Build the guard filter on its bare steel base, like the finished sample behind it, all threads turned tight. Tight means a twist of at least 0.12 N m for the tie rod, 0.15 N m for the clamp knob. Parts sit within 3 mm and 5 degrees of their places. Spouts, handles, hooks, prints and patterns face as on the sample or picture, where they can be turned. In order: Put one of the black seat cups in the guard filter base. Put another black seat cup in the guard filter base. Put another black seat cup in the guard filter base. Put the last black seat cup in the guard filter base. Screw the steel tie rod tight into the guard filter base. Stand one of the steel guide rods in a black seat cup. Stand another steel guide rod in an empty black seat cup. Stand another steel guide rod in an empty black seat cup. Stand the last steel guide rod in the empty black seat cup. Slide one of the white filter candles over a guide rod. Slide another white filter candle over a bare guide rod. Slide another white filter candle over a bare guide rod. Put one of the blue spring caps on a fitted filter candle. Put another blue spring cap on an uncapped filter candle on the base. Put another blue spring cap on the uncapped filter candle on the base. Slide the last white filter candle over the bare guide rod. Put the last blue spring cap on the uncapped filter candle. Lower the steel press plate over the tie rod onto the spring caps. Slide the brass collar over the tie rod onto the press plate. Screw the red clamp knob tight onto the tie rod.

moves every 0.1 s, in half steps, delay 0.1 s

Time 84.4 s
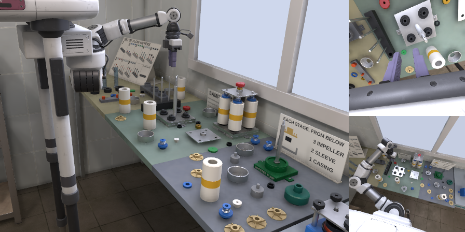C522 R497585625500600500543500410024e411552611

R463538580500460500500
R464546578500462500500
R468548569500466500500
R473548556502472501500
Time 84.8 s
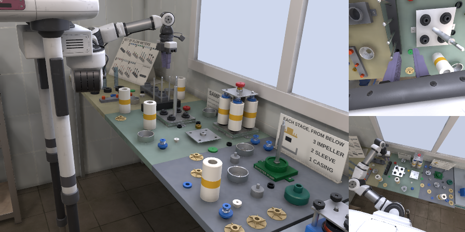C522 R490593641500600499565499424024e407556612

R480540539502480501500
R488530525503488499500
R493516512501494498500
R498506503500498500500
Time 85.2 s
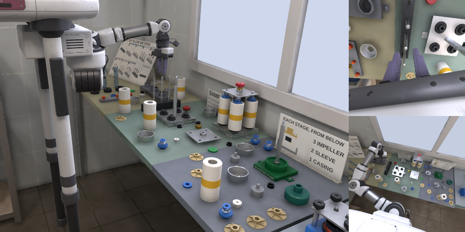C522 R486600648500600500575500433024e405559612

hold
hold
hold
R501514498
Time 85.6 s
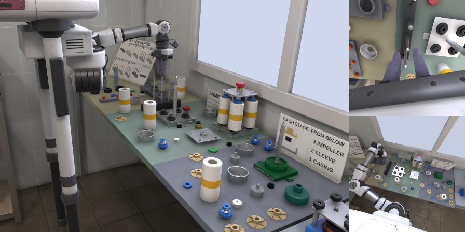C522 R486601649500600500575500434024e406559612

R503528499
R503540499
R503540499
R500540500
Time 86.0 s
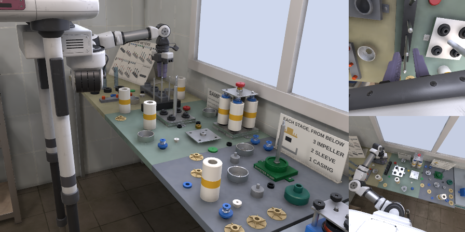C522 R487608648500600500575500434024e405563612

R500536500
R500532500
R500528500
R500518500
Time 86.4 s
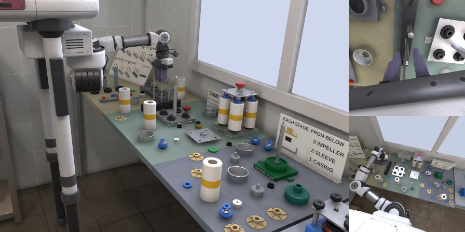C522 R487614648500600500575500434024e404566613

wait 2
R500498500500500500482
hold
R500500500
hold
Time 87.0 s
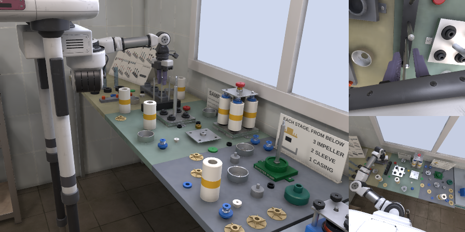C522 R487615648500600500575500434023e404566613

hold
hold
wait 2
R500486500
R500472500
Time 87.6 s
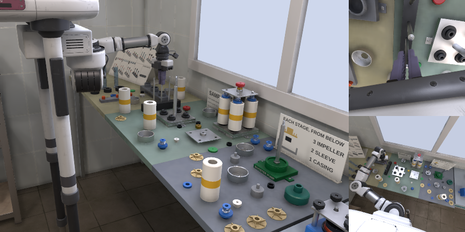C522 R487615648500600500575500434007e404566613

R500454500
R500446500
R500436500
R500432496
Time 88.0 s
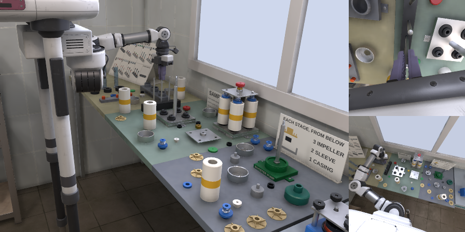C522 R487606648500600500575500434007e405561612

R494430474500498500500
R490434451500496500500
R489450425500494500500
R490466410500492500500
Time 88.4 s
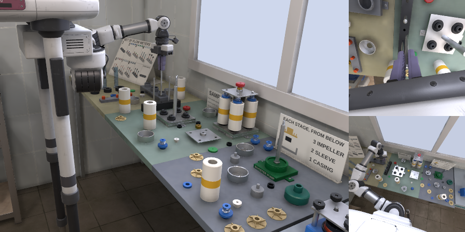C522 R486592642500600500576500435007e403554610

R498484401500490500500
R508494399498490499500
R522504398497490501500
R532510401497490501500
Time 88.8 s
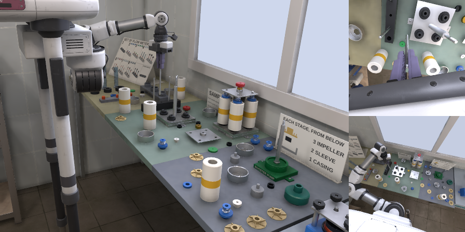C522 R486589622501600500580500440007e399552609

R542518407500490500500
R547524414498492499500
R548530430498492499500
R541530447e540496506
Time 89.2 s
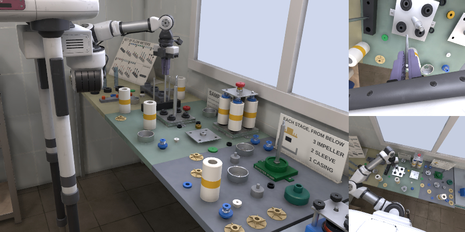C522 R494593604500600500584500445007e406551610

R531528465500496500500
R519522478
R509512489
R502504497
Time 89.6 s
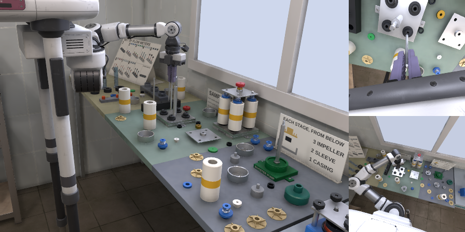C522 R500599598500600500585500448007e411551611

hold
hold
R501516503
R503532504
R503538504
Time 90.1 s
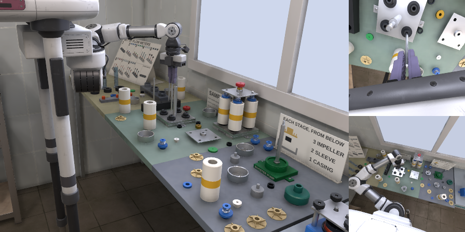C522 R500601598500600500585500448007e411552611

R502532501
R500526500
R500524500
R500522500
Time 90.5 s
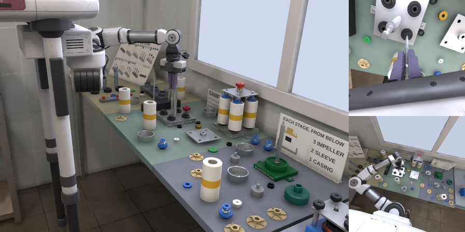C522 R500607598500600500585500447007e411555612

R501518498
R500510500
R500504500
hold
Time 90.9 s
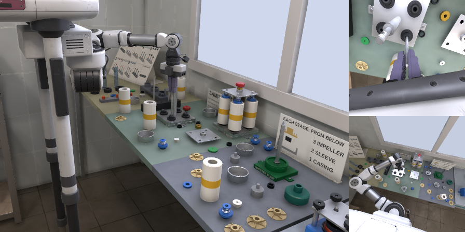C522 R500610598500600500585500447007e411556612

hold
hold
hold
hold
R500502500
hold
hold
R500502500500500500511
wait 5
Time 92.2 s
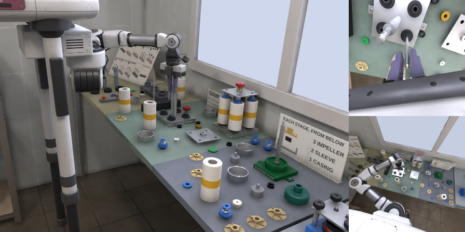C522 R500610598500600500585500447018e411556612

hold
hold
hold
R500480500
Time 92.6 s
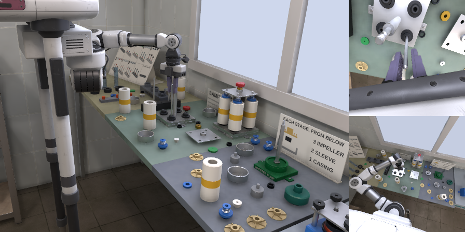C522 R500610598500600500585500447018e411556612

R500458500500500500506
R500436500
R499428502
R491430516500496500500
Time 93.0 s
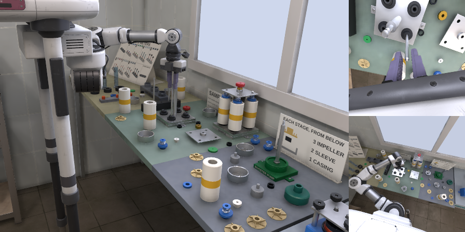C522 R500601598500600500585500447018e411551611

R483442534500492500500
R470458559499486502500
R460470576499482502500
R454486587500480500500
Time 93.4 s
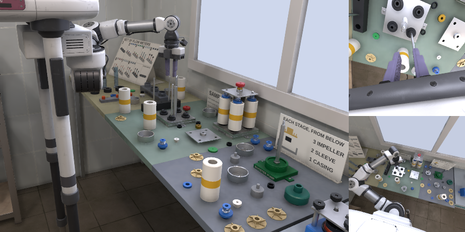C522 R496590606500600500588500453024e406548609

R453500588500482500500
R453512588500482500500
R456520588500480500500
R457526586502480501500
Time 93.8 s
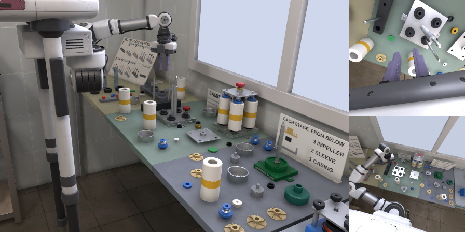C522 R487591624500600499594500465024e399551608

R458532584502482501500
R463536571500486500500
R471536557500488500500
R480530537502492501500
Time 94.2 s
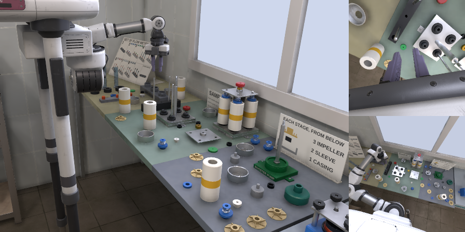C522 R479597639500600499597500476024e395555608

R487522523502494501500
R494512510
hold
hold
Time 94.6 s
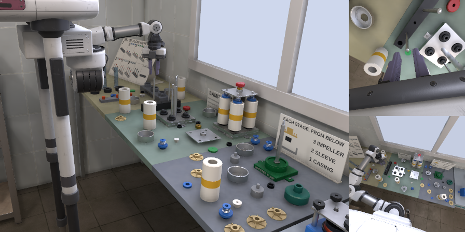C522 R477601643500600500598500480024e395557608

hold
hold
R501514498
R504530497
R502540497
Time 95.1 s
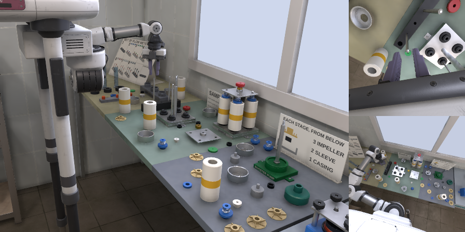C522 R477604643500600500598500480024e395558609

R501540498
R500538500
R500536500
R500534500
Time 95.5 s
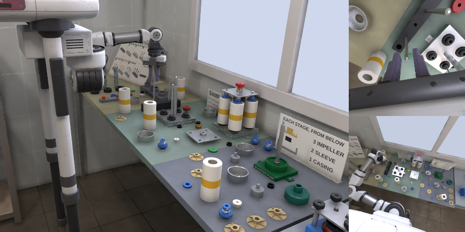C522 R477611643500600500598500480024e394562609

R500528500
R500516500
hold
hold
